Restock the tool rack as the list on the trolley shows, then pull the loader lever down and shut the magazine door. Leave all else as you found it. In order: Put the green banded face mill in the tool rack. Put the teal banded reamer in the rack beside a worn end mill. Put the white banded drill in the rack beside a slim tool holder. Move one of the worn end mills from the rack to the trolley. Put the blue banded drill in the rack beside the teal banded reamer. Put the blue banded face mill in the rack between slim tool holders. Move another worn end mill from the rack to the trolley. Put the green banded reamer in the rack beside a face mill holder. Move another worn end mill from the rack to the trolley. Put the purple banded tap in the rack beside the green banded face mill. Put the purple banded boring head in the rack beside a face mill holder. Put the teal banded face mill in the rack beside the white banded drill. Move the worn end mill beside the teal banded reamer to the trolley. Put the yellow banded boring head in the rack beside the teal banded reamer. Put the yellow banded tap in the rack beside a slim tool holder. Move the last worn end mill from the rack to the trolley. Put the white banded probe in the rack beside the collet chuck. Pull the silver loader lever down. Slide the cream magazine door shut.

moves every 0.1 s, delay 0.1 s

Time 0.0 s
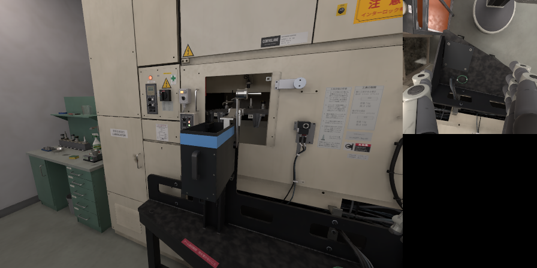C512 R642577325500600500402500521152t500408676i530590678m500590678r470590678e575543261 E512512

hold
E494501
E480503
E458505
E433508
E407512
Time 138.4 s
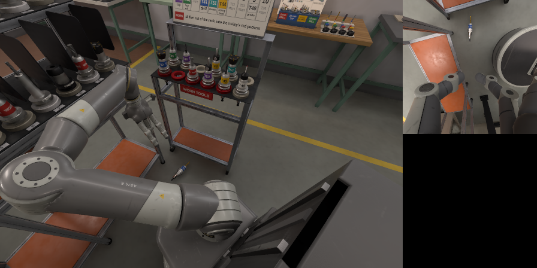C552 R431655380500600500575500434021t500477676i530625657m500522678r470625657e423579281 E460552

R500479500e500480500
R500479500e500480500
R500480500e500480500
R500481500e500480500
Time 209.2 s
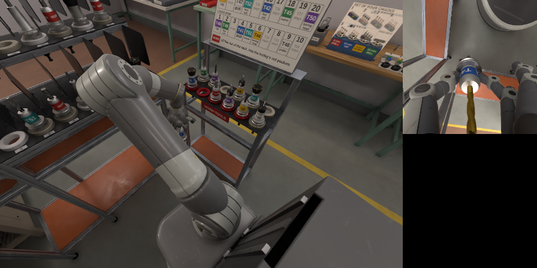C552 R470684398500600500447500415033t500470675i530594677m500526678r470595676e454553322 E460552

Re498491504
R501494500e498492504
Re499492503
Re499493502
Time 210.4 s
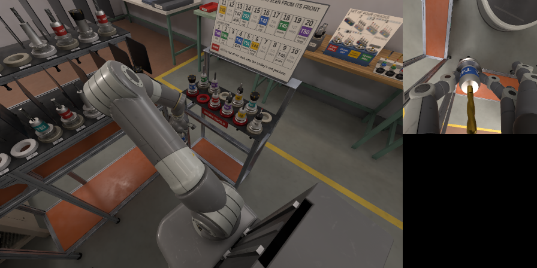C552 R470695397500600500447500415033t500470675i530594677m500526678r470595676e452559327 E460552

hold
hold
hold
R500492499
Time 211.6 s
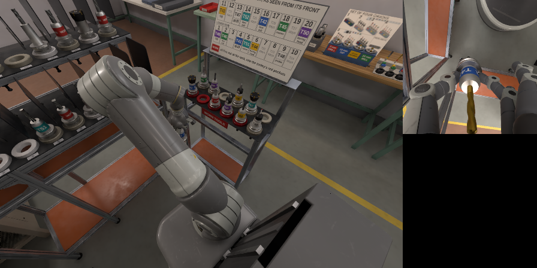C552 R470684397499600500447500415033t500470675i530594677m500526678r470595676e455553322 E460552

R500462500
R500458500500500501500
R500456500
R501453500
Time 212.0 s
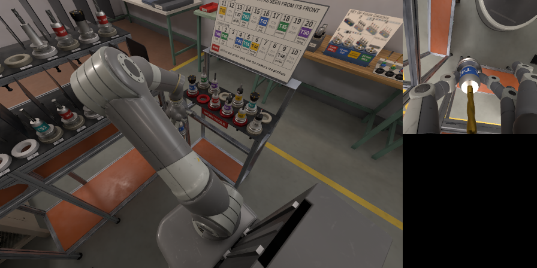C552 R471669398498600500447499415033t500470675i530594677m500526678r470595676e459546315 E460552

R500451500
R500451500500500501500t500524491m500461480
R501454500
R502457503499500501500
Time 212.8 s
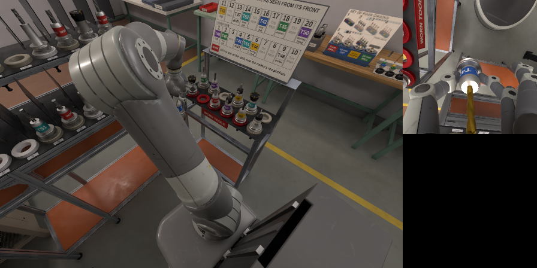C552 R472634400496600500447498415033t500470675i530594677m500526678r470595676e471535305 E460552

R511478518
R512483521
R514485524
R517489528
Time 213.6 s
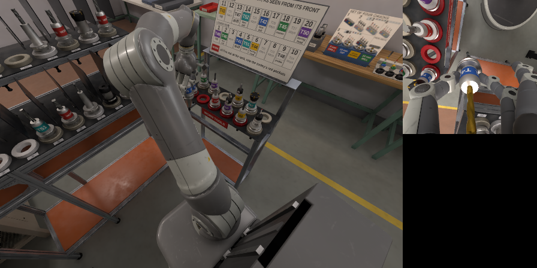C552 R484624421496600499447497415033t500470675i530594677m500526678r470595676e473543325 E460552

R521498535
R519498532
R518497530
R516496526
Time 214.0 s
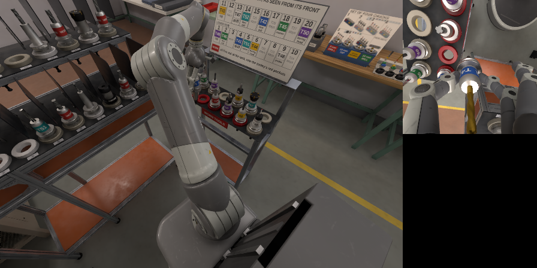C552 R493625437496600499447497415033t500470675i530594677m500526678r470595676e477552340 E460552

R514496524
R512497520
R511497518
R509496515
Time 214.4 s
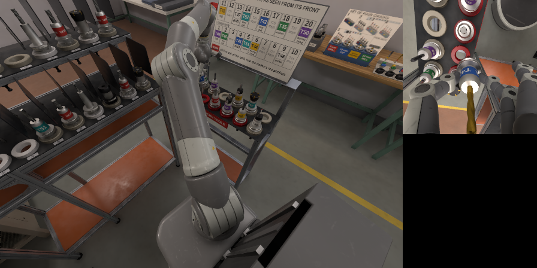C552 R500625448496600499447497415033t500470675i530594677m500526678r470595676e484560351 E460552

R508496512
R506496508
R504495506
R502495503
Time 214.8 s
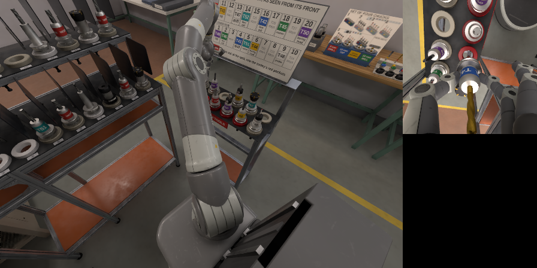C552 R503626454495600500447497415033t500470675i530594677m500526678r470595676e489565357 E460552

hold
hold
hold
hold
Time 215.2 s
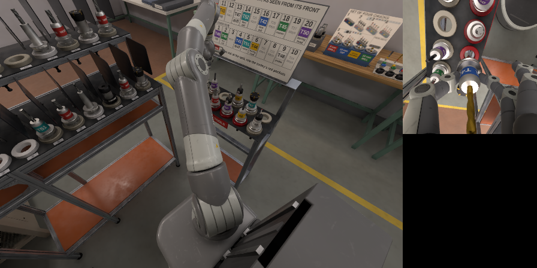C552 R504626455495600500447497415033t500470675i530594677m500526678r470595676e491566358 E460552

R500495498
hold
hold
hold
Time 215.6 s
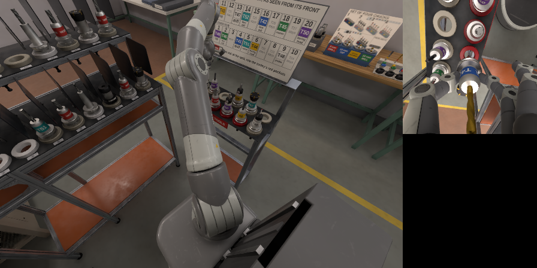C552 R504626455495600500447498415033t500470675i530594677m500526678r470595676e490566357 E460552

R500498498
R500502498
R499506498
R499509499
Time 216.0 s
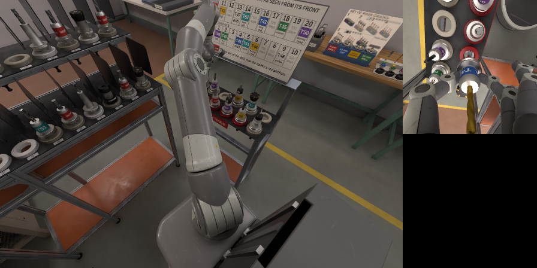C552 R504627454495600500447498415033t500470675i530594677m500526678r470595676e490566357 E460552

R500513499
R500516498
R500519498
R500520499500500500500
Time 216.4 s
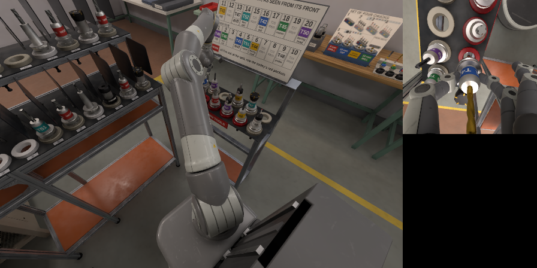C552 R503636454495600500447497415033t500470675i530594677m500526678r470595676e487567357 E460552

R501519499
R501515499
R500511499
R499509499
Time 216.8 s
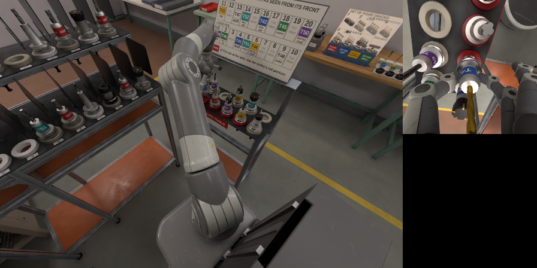C552 R504645454495600500447497415033t500470675i530594677m500526678r470595676e484569358 E460552

R500508499
R500505499
R500503499
R500504499
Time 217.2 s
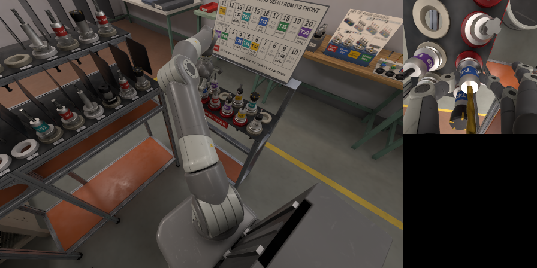C552 R503651454495600500447497415033t500470675i530594677m500526678r470595676e483571359 E460552

R500505499
R500504499
R500503499
R500502499
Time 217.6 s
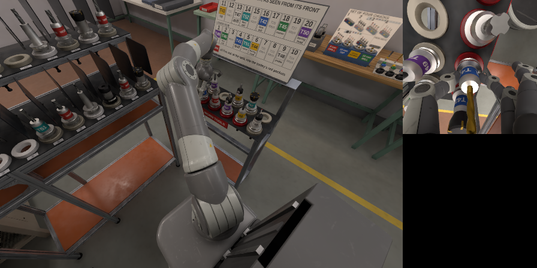C552 R503655454495600500447497415033t500470675i530594677m500526678r470595676e482572359 E460552

hold
R500500499t500519494m500469487
Rt500506499m500489497
Rt500499500m500501500
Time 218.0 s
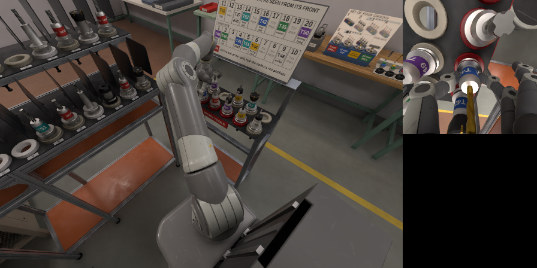C552 R503656455495600500447498415033t500470675i530594677m500526678r470595676e482573360 E460552

Rt500498500m500502500
Rt500497500m500503500
Rt500496500m500504500
Rt500489500i500515492m500511500r500514493
Rt500491500i500520489r500520489
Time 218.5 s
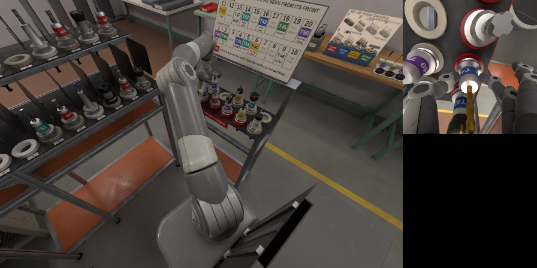C552 R503656454495600500447497415040t500466676i530594677m500530678r470595676e482573360 E460552

Rt500494500i500524485r500522486
Rt500498500i500516489r500516489
Ri500511491r500511491
Rr500507494
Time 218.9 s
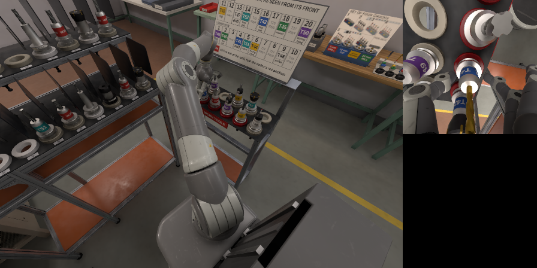C552 R503656454495600500447497415058t500458676i530618663m500539678r470617663e482573360 E460552

Ri500503497
Ri500505496r500505496
hold
Ri500503497
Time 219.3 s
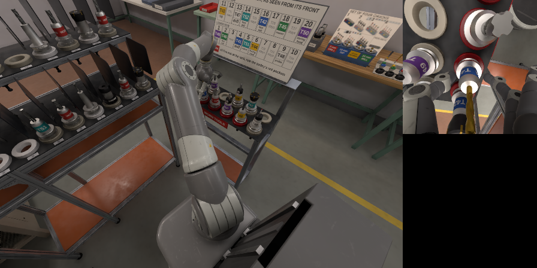C552 R503656454495600500447497415058t500458676i530622660m500540678r470621661e482573360 E460552

Rr500501499
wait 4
R500500501
hold
hold
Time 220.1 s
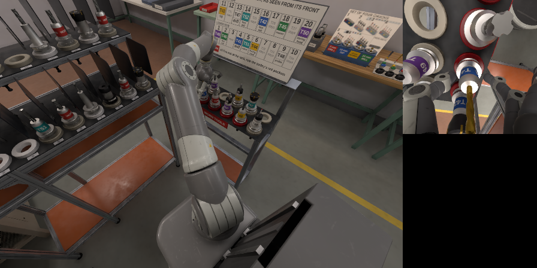C552 R503656455495600500447497415058t500458676i530624657m500540678r470625657e482573360 E460552

hold
R500493500
R500485500
R500472500500500499500
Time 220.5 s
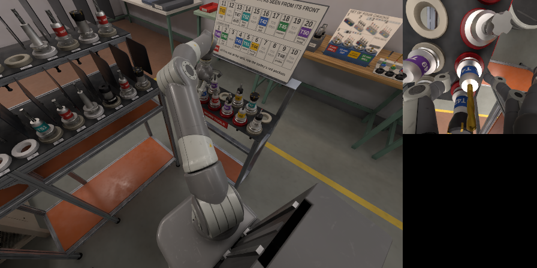C552 R503654455495600500447497415058t500458676i530624657m500540678r470625657e482573360 E460552

R500463500500500498500
R500453500
R500447500500500498500
R500451500
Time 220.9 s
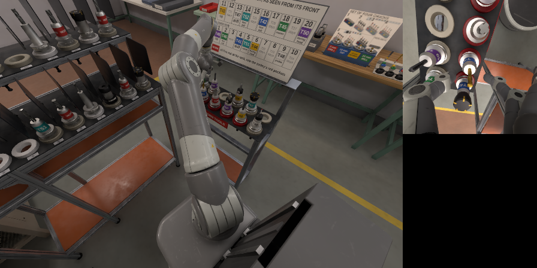C552 R503636455497600500447499415058t500458676i530624657m500540678r470625657e485568358 E460552

R499459500499500498500
R501471500
R501481500
R500491500
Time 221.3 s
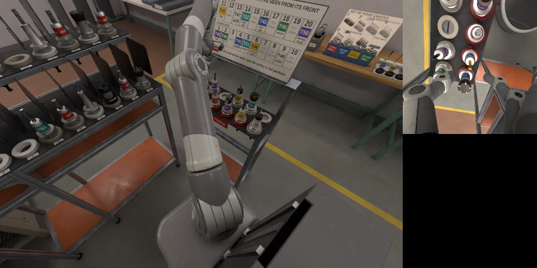C552 R504620455500600500447500415058t500458676i530625657m500540678r470625657e490566358 E460552

hold
hold
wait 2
R499499500
R500496500e500495499
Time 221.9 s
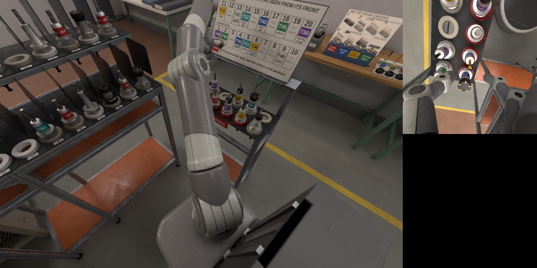C552 R503618455500600500447500415058t500458676i530625657m500540678r470625657e492566359 E460552

R500492500e501491499
R500488500e500487499
R500485500e499484499
R500481500e499480499
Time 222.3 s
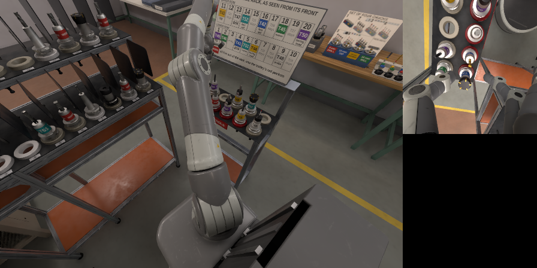C552 R503618455500600500447500415058t500458676i530625657m500540678r470625657e492566359 E460552

R500478500e499478499
R500475500e501477499
R499472500e502477500
R500471500e502477500
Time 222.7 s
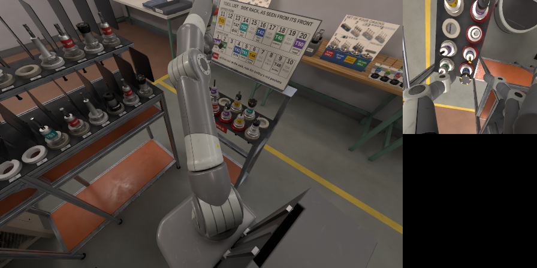C552 R503618455500600500447500415058t500458676i530625657m500540678r470625657e492566358 E460552

R500476500e501477499
R500478500e500477499
R500478500e499478499
R500477500e499478499
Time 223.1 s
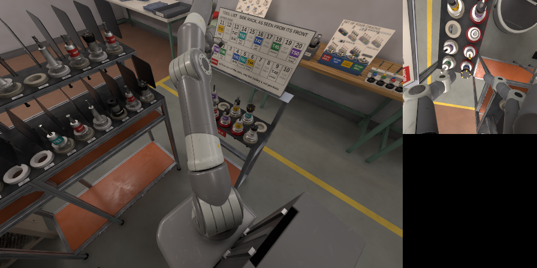C552 R503617455500600500447500415058t500458676i530625657m500540678r470625657e493566359 E460552

R500478500e500477499
R500478500e500477499
R500477500e500477499
R500477500e500478499
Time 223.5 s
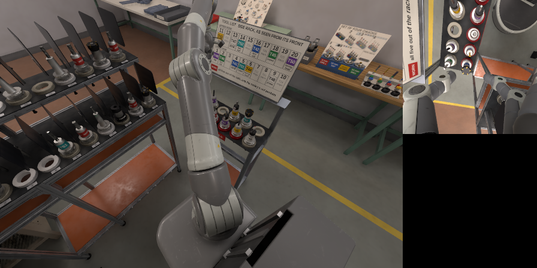C552 R503617455500600500447500415058t500458676i530625657m500540678r470625657e493566359 E460552

R500477500e500478499
R500477500e500478499
R500477500e500477499
R500478500e499477499
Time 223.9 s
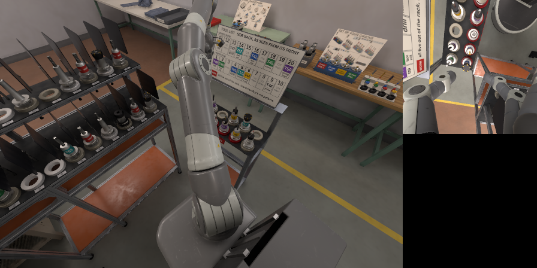C552 R503617455500600500447500415058t500458676i530625657m500540678r470625657e493566359 E460552

R500478500e499478499
R500478500e499478499
R500477500e500477499
R500477500e500477499
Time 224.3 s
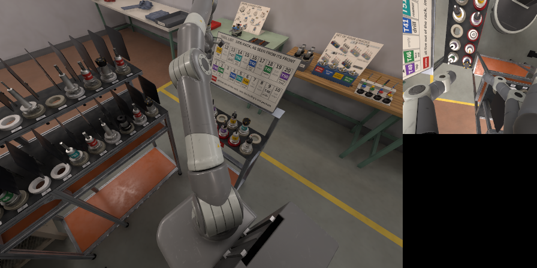C552 R503617455500600500447500415058t500458676i530625657m500540678r470625657e493566359 E460552

R500477500e500477499
R500477500e500477499
R500478500e499477499
R500478500e499478499
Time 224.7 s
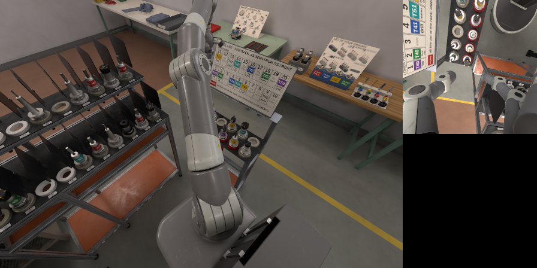C552 R503617455500600500447500415058t500458676i530625657m500540678r470625657e493566359 E460552

R500478500e499478499
R500480500e498477499
R500483500e497477498
R500487500e498482499
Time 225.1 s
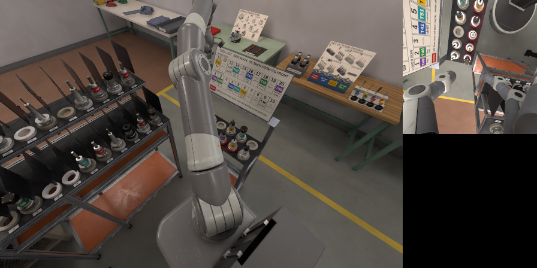C552 R503617455500600500447500415058t500458676i530625657m500540678r470625657e492566359 E460552

R500491500e500490499
hold
R500498500
hold
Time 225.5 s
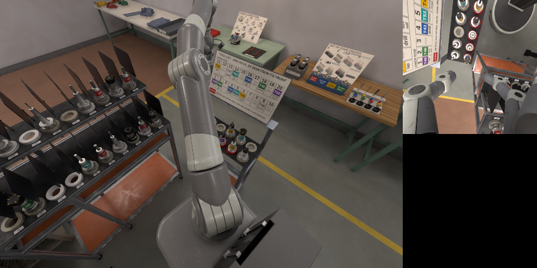C552 R503619455500600500447500415058t500458676i530625657m500540678r470625657e492566358 E460552

hold
hold
R505501493m500499500
R511503485500499500500t500501500
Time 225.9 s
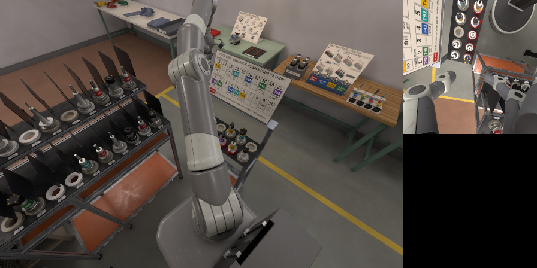C552 R504619455500600500447500415058t500458676i530625657m500540678r470625657e492566358 E460552

R517504477t500504500i500498502m500494499r500498501
R522505472501499500500t500503500i500501500m500497500r500500499
R526507467t500505499i500499501m500492498r500499501
R529508463500499499500t500502500i500501499m500499500r500502499
